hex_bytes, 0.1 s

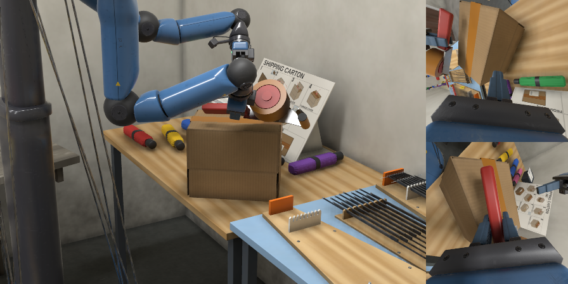R 64 554 1793, -3 67 75, 16 -73 66, 26. L 87 544 2055, 1 79 -62, -1 62 79, 0. Base. Camera 821, 0 34 94, 100 0 0

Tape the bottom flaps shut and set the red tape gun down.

800800800800800800FEB800800800800800800FF18C77C187C
